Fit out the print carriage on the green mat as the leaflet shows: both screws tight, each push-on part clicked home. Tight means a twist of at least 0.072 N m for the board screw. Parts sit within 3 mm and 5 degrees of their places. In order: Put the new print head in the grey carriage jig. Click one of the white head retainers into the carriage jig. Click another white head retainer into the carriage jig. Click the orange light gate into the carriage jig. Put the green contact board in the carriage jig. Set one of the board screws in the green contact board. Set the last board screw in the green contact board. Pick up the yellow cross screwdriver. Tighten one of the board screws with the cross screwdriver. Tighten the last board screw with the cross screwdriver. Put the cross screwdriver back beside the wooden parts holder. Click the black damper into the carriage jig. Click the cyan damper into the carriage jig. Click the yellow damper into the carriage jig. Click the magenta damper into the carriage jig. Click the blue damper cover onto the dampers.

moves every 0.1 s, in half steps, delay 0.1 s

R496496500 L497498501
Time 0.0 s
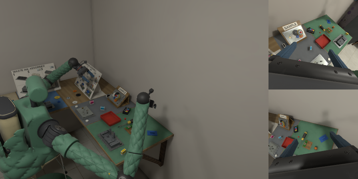C529 R533710574520568571594508466110e496762451 L410714676574565482479497402110e281754733

R497494501 L497496501
R497490501e504498509 L496490500e504498500
R497484501e504490509 L496484500e504490500
R497474498e503484507 L496476500e503484499
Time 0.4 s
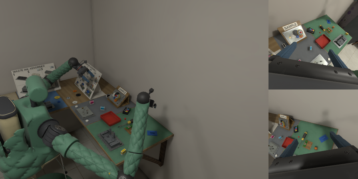C529 R534709574520568571594508466110e496762451 L410713676574565482479497402110e281754733

R497470498e504478509 L497472501e504478500
R496462500e504472509 L497464501e505472499
R496458500e504466509 L497458501e504466500
R496450500e504462512 L497452498e507460500
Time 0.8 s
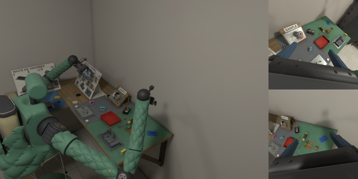C529 R533703574520568571594508466110e496756451 L410707677574565482479497402110e281748733

R496446500e508458514 L497446498e509456501
R497446501e508462517 L496448500e509460501
R498452499e506464513 L497454501e509464501
R497454501e504464512 L497456501e507466500
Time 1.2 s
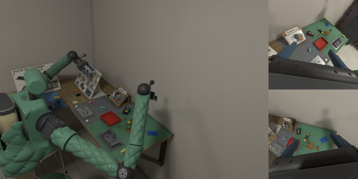C529 R533693574520568571594508466110e497747452 L410697676574565482479497402110e281739733

R496456500e502464508 L497458501e504464500
R496452500e504460509 L496452500e504460500
R497454498e504462509 L496454500e504462500
R497454498e504464512 L496454500e507464500
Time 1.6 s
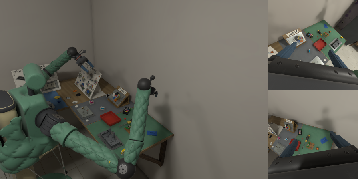C529 R533684574520568571594508466110e497738452 L410688676574565482479497402110e281730733

R496452500e504462512 L497454501e507462500
R497450501e505458510 L497452501e504458500
R496456500e504464509 L496458500e504464500
R496458500e504466509 L496458500e504466500
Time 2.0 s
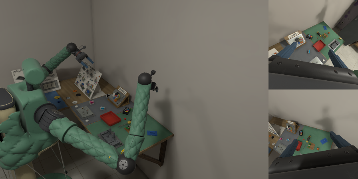C529 R534674574520568571594508466110e497729452 L410679677574565482479497402110e281721733

R496458500e504466509 L497458498e507466500
R497456501e504464509 L497458501e505464499
R496452500e504462512 L496454500e505462499
R496450500e504460512 L496450500e504458500
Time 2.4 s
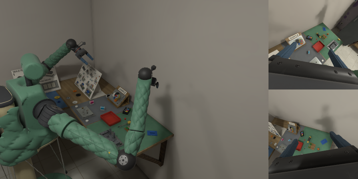C529 R533666574520568571594508466110e497720452 L410671676574565482479497402110e281712733

R497448498e504458512 L496448500e507456500
R497452498e504458509 L497452501e504458500
R496450500e504458512 L497450501e507458500
R497448501e506456513 L496448500e507458500
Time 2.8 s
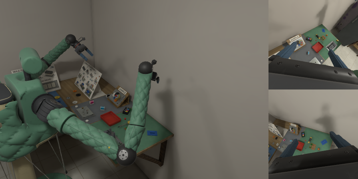C529 R533656574520568571594508466110e497711451 L410661676574565482479497402110e281703733

R497450501e504458512 L496452500e505460499
R496452500e504460509 L496454500e504460500
R496450500e504460512 L496452500e507460500
R496450500e506460513 L496450500e507460500
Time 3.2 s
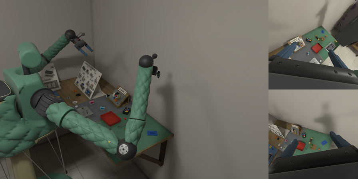C529 R533647574520568571594508466110e497701451 L410651676574565482479497402110e281693733

R496448500e506458513 L497450501e507458500
R496452500e504460512 L497452501e507460500
R496452500e504460512 L496452500e507460500
R496450500e504460512 L496450500e505458499
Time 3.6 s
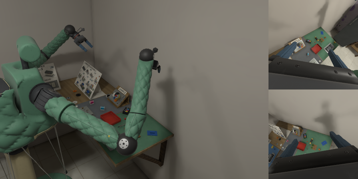C529 R533637574520568571594508466110e497691451 L410641676574565482479497402110e281683733

R497448498e504458512 L496450500e504458500
R497446498e506456513 L496448500e507456500
R496450500e506458513 L496452500e507458500
R496452500e506462513 L496452500e507460500
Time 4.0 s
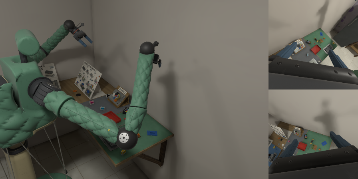C529 R534627574520568571594508466110e497681451 L410631676574565482479497402110e281673733

R496450500e506460513 L496452500e507460500
R496452500e506460513 L496452500e507462500
R496456500e504464512 L496456500e507464500
R496458500e504464509 L496458500e504462500
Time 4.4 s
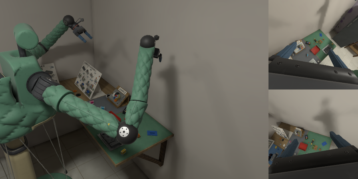C529 R534618574520568571594508466110e497672451 L410622676574565482479497402110e281664733

R496464500e504468509 L496466500e503468499
R496470500e504474509 L496470500e503476499
R496476500e503482511 L497476501e506484501
R496484500e504492512 L496486502e507492500
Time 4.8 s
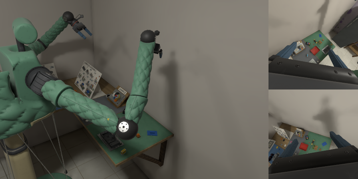C529 R533611574520568571594508466110e496664450 L410616676574565482479497402110e280656733

hold
L496494500
hold
hold
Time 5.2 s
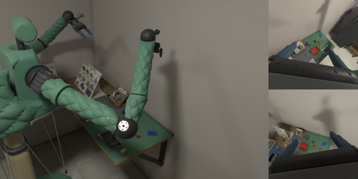C529 R534610574520568571594508466110e496662450 L410615676574565482479497402110e280655733

hold
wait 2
L499496502499498497500
L504494505499496495500
L510490506497492493500
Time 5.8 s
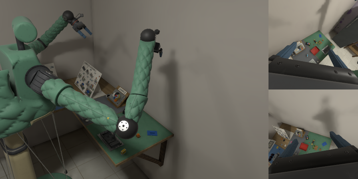C529 R533610574520568571594508466110e496662450 L410615676574564482479497402110e280655733

L515488507496490491500e509504501
L518484509496488488500e509504501
L520482510495488485500e507504500
L523478512494486482500e509508501
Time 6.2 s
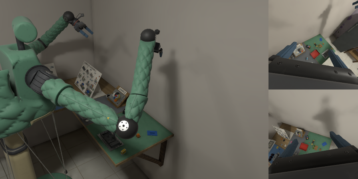C529 R534610574520568571594508466110e496662450 L414613678579559486486496401110e281655733

L527476514494484480500e512508500
L529474513490484478500e512510500
L530468511489484475500e512506500
L530464511491484473500e512504500
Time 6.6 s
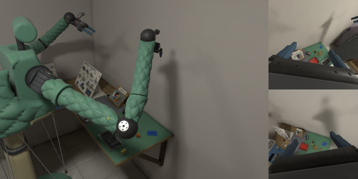C529 R533610574520568571594508466110e496662450 L421608681588547492496492400110e282655733

L530460509491486469500e512508500
L528456508490488466500e509512501
L526454504489490465500e512508500
L523448500488492462500e512506500
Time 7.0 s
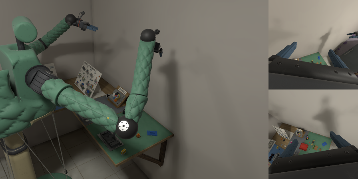C529 R533610574520568571594508466110e496662450 L428601683596528499503485401110e282655733

L519448493489496460500e512510500
L516448486490502459500e515510498
L511446478492506460500e513514501
L504448470492510460500e514510499
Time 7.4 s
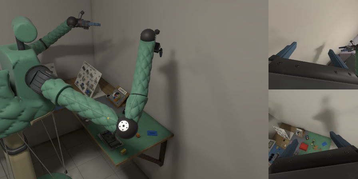C529 R533610574520568571594508466110e496662450 L433591682600501500501476403110e284655733

L498452461493516461500e515508498
L494456452497520463500e514508499
L489466442499526467500e514508499
L485474432502530471500e513510501
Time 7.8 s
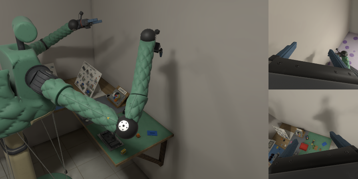C529 R533610574520568571594508466110e496662450 L434581674596474491484473405110e285656733

L480486425504534474500e517510499
L477498418508538479500e513514501
L474512412512542484500e513512501
L471528410517542492500e514508499
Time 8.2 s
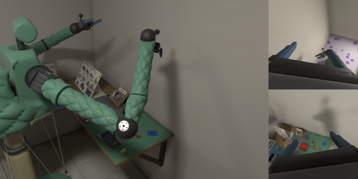C529 R534610574520568571594508466110e496662450 L431578659585458468458481411110e287657733

L470546407520542498500e514508499
L470558411523542505500e517508499
L471572417526540511500e513508501
L472590422531536519500e517508499
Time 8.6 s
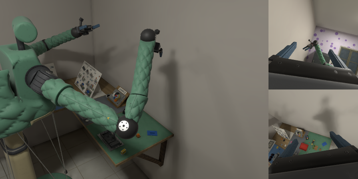C529 R533610574520568571594508466110e496662450 L426587640570462440433493426110e288658733

L474602431532532524500e517508499
L476612443534528528500e514508499
L479620454537522532500e517508499
L481624470539516536500e517508499
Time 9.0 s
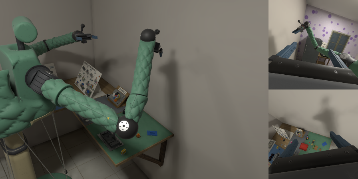C529 R534610574520568571594508466110e496662450 L421608625558488419418496442110e290658733

L484628483542510539500e516508500
L488626497542502539500e520506498
L489624510542496539500e516506500
L491620523542490539500e516504500
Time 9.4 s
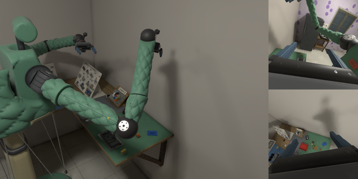C529 R533610574520568571594508466110e496662450 L419635621550525417416489446110e291659733

L493614535541486537500e517504499
L495602544539480533500e514504499
L495594551538476530500e514504499
L495584558536472529500e514504499
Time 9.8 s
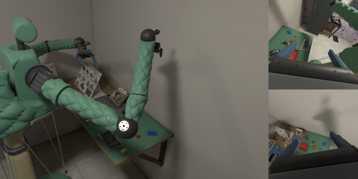C529 R534610574520568571594508466110e496662450 L418659628546559434426484435110e293660733

L496574561536470526500e516502500
L497564563536468522500e519502500
L495552562532466517500e514504499
L494546564531466514500e512504500
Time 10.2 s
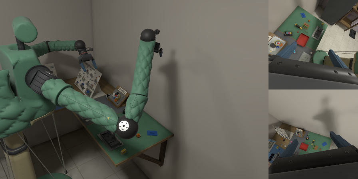C529 R533610574520568571594508466110e496662450 L418676640544581461444491418110e294660733

L492536563528466512500e513506498
L494528560525468508500e513508498
L493522554525470506500e512506500
L492516551523470505500e514502499
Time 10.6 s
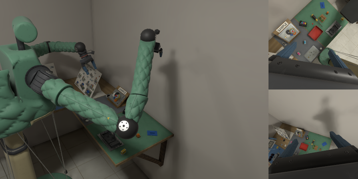C529 R533610574520568571594508466110e496662450 L418684654543590488466504406110e295661733

L492510544520474503500e512502500
L492508540516476500500e507504500
L493506535514478499500e507506500
L494502529512482500500e513504498
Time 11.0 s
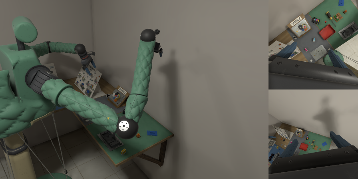C529 R534610574520568571594508466110e496662450 L417687663541591509484517403110e296661733

L494500525510486499500
L494498517508488498500
L494498513505492499500
L496498507504496500500
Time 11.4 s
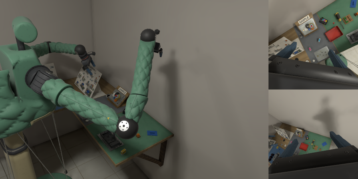C529 R533610574520568571594508466110e496662450 L417688668540590519494524403110e296661733

L496498502502498501500
L496498500
hold
hold
hold
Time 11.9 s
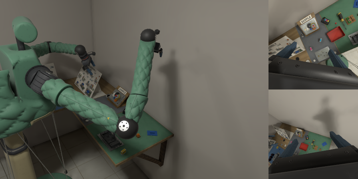C529 R534610574520568571594508466110e496662450 L416688670539589523497526403110e296661733

hold
L494496499
hold
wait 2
B498499497
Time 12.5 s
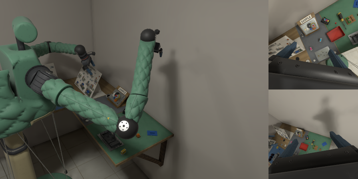C529 R533610574520568571594508466110e496662450 L416688669539589523497526403110e296661733

B492494487
B483488471
B473482455
B464477441
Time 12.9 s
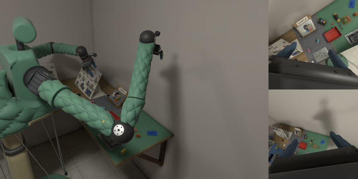C529 R534610559524568569591508460110e491662438 L422689660540589520492525403110e304661730

L497490483 B460474434
B457473430
R497498501 B461475436
B466477443
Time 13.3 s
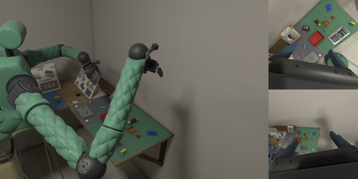C529 R527610495537567564582508444110e464661391 L436687617543589513474526407110e332660712

B474482456
B485490474
hold
hold
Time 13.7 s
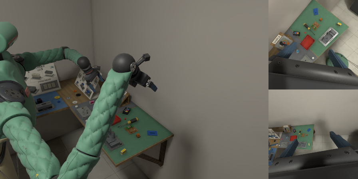C529 R518610465543567560576508436110e444662365 L441688596544589508464526410110e348661697

hold
hold
hold
hold
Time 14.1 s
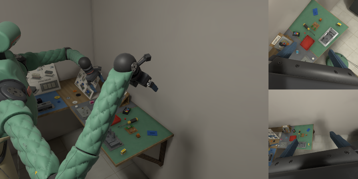C529 R519610466543568559576508435110e441662362 L442688596544589507464525410110e351661696

hold
hold
hold
hold
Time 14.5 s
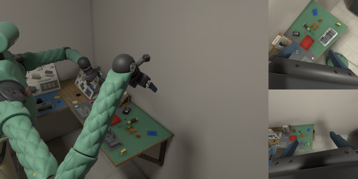C529 R519610465543568559576508435110e441662362 L441688595545589508464526410110e351661696

R496520511494502501500 L512514521506510503470
R494546519486504499500 L527530538511522506500
R494568529480504500500 L541546559515532507500
R493584537476506499500 L551556571518540510500
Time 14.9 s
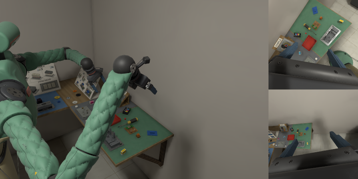C529 R519617468544571554575504434110e441662362 L446692601542590508455529416091e349661697

R493590544473506501500 L554564578520542510500
R495594544473508501500 L556564580521542508500
R496592542473506501500 L554564578521540508500e500502500
R495592538474506499500 L555564574521540508500e509502498
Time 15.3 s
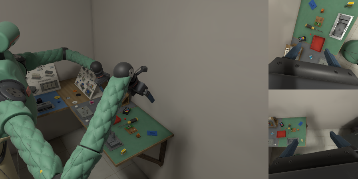C529 R519636477546580538572492431110e444665365 L458706617538592509430535438080e345662698

R493590535474506499500 L553566572519540508500e513506494
R493590533476506499500 L550568569517540507500
R493588535478506500500 L550568569515540509500
R493586535478506500500 L550570569514538511500
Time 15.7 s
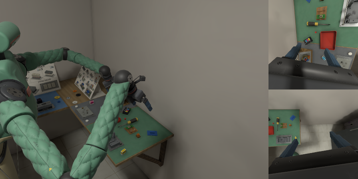C529 R518656484547585521569479430110e448670371 L469721631535593510413536465080e345663698

R494570529482506500500 L548574568511538514500
R495552524486504499500 L546576566509538518500
R496526511492502498500 L545576564504538519500
L543574561502538521500
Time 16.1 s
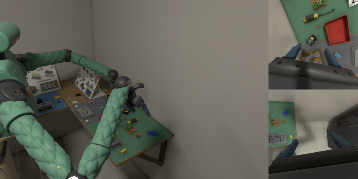C529 R518670490548587509566470431110e451675377 L480737646526596508404527493080e351665696

L543576561499540526500
L539576559497538528500
L534580554497534524500
L526582544498528520500
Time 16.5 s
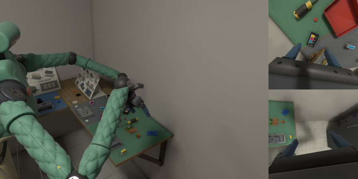C529 R518670489548587508566470431110e452676377 L489754658509600502402509520080e362669690

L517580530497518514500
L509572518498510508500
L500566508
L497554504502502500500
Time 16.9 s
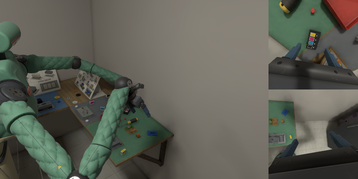C529 R518670490548587508566470431110e452676377 L493771664500600499405500532080e371676682

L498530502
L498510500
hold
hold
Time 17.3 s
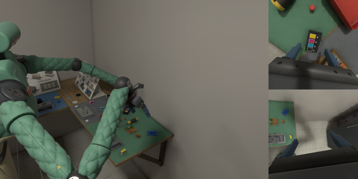C529 R518670489548587508566470431110e452676377 L493776664500600500405500532080e373680680

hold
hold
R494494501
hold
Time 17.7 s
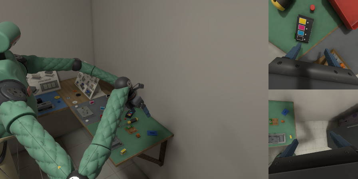C529 R518670489548587508566470431110e452676377 L493776664500600500405500532080e373680680

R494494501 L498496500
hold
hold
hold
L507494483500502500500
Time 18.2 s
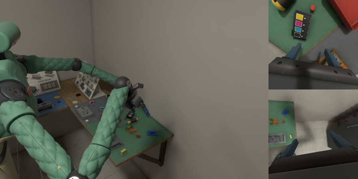C529 R518670489548587508566470431110e452675377 L493776664500600500405500532080e373680680

L519492465
L533492443500504500500
L537496436500506500500
L534500441
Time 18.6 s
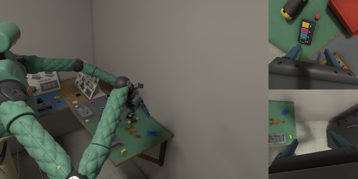C529 R517670489548587508566470431110e452675377 L498775656500600500406500534080e377680677

L523502458
L510500480498502500500
L501498494
hold
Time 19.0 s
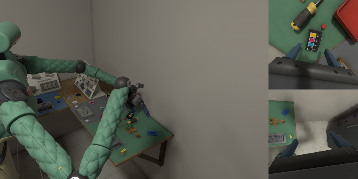C529 R518670489548587508566470431110e452675378 L503776648499600500407500536080e383681672

hold
hold
hold
L498498498
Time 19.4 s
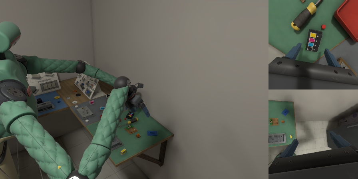C529 R517670490548587508566470431110e452675377 L503776648500600499407500536080e384681672

hold
hold
hold
L494516497
L493536495502498498500
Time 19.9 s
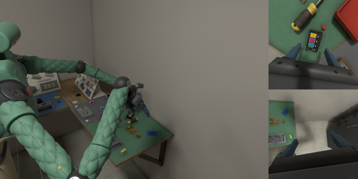C529 R518670489548587508566470431110e452675377 L503776648500600500407500536080e384681671

L493544495
L496536497
L496536499
L496532501
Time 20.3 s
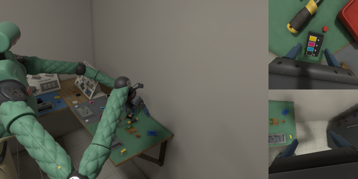C529 R518670489548587508566470431110e452675377 L503784646500600500406500535080e384685669

L496518501
hold
hold
hold
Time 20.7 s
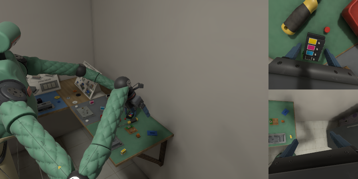C529 R518670490548587508566470431110e452675378 L502789646500600501406500535080e385688668

hold
L498498502
hold
L498496502
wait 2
